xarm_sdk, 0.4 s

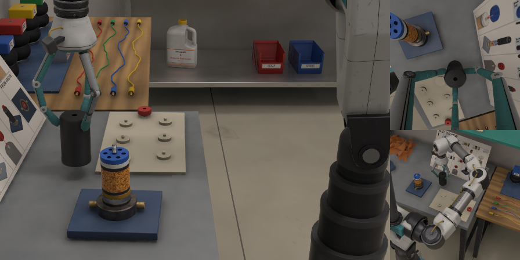R 567 98 120, 3 2 -100, 76 -65 1, 51, tips 0 -31 198, 27 17 199, -27 16 199. Base. Camera 250 1069 606, 8 -89 -45, -99 -10 2
arm.set_servo_cartesian([567.1, 97.9, 119.8, 179.3, -2.2, 49.6])
arm.set_gripper_position(247)
arm.move_thumb(0.0, -31.2, 197.8)
arm.move_index(27.5, 17.1, 198.8)
arm.move_middle(-27.4, 16.3, 198.6)
base.move(0.0, 0.0, 0.0)

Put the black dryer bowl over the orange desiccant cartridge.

arm.set_servo_cartesian([529.9, 99.4, 176.1, 175.2, -13.2, 50.1])
arm.set_gripper_position(175)
arm.move_thumb(0.0, -7.2, 191.0)
arm.move_index(-4.5, -4.9, 185.7)
arm.move_middle(4.6, -1.7, 186.6)
